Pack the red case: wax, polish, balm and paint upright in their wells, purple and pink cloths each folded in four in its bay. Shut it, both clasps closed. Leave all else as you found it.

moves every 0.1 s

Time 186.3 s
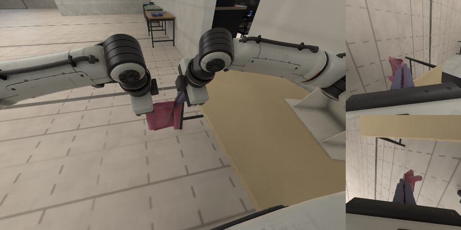C544 R505578348477585548521552417003e595531310 L478578342497585553479447582005e410527279 E485545

B442500499
B447500500
B452500500
B457500500
B462500500
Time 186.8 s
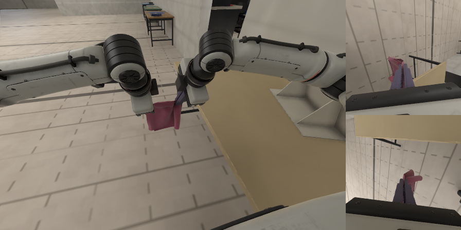C544 R505578348477585548521552417003e595531308 L478578342497585553479447582005e410527277 E485545

B469500500
B476500500
B483500500
B490500500
hold
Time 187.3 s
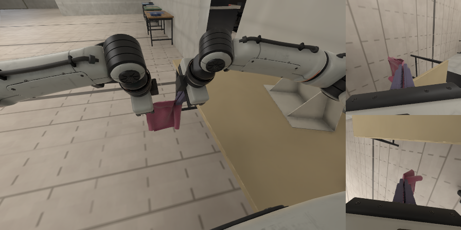C544 R505578348477585548521552417003e595532310 L478577342497585553479447582005e410527279 E485545

B500500496
B503500490
B505500483
B506500477
B507500471
